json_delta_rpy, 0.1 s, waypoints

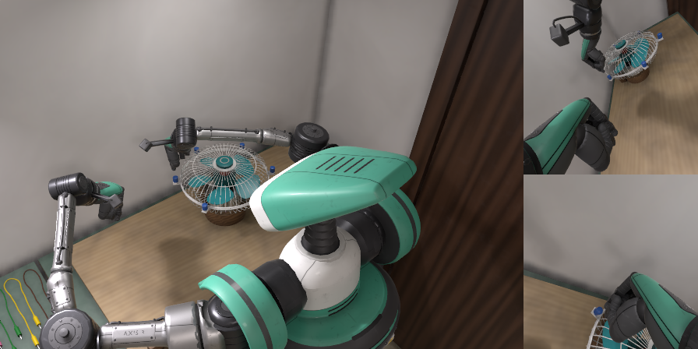R 614 7 226, 0 1 -100, 96 -28 0, 0, tips 24 47 83, 17 50 125, 6 43 76, -10 40 71, -22 39 62. L 528 235 235, 0 0 -100, -51 86 0, 0, tips 21 -44 80, 18 -48 125, 6 -43 74, -10 -40 66, -22 -39 60. Base. Camera -348 515 1159, 56 -49 -67, -64 -77 4

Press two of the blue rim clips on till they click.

{"right": {"position": {"x": -2.2, "y": -4.1, "z": 1.6}, "rotation": {"roll": 0.0, "pitch": 0.0, "yaw": -0.1}, "thumb": {"thumb_x": -3.0, "thumb_y": -2.0, "thumb_z": -2.0}, "index": {"index_x": 1.0, "index_y": -4.0, "index_z": -1.0}, "middle": {"middle_x": 0.0, "middle_y": 0.0, "middle_z": -2.0}, "ring": {"ring_x": -0.2, "ring_y": -0.7, "ring_z": -4.4}, "little": {"little_x": 0.3, "little_y": -0.2, "little_z": -1.6}}, "left": {"position": {"x": 1.8, "y": -4.9, "z": -0.4}, "thumb": {"thumb_x": -0.1, "thumb_y": 0.1, "thumb_z": -0.1}, "index": {"index_x": 0.0, "index_y": 0.1, "index_z": 0.0}, "middle": {"middle_x": -0.2, "middle_y": 0.2, "middle_z": 0.3}, "ring": {"ring_x": 0.0, "ring_y": 0.0, "ring_z": -0.1}, "little": {"little_x": 0.2, "little_y": 0.1, "little_z": -0.5}}, "base": {"forward": 0.0, "left": -0.2, "turn_left": 0.0}}
